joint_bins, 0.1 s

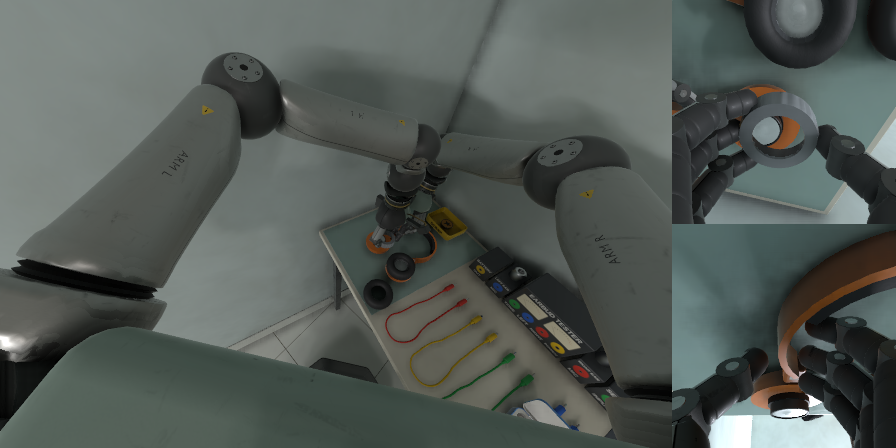R joints 95 6 -140 49 -48 61 -82, 614 -105 27, -34 29 -89, -67 -74 1, 21, tips 0 -20 144, 23 23 146, 0 18 146, -23 17 146. L joints 104 -2 -114 83 -68 17 138, 514 -55 90, -1 1 -100, -80 60 2, 46, tips 0 29 144, 23 -26 146, 0 -35 147, -23 -25 146. Torso joints 707. Base. Camera 128 14 624, 60 12 -79, 19 -98 0

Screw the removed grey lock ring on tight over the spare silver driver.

128 128 128 128 128 128 128 27 128 129 128 128 128 128 128 127 128 128 128 128 124 127 126 121 129 127 128 64 128 128 128 128 128 128 128 128 128 128 128 128 128 128 128 128
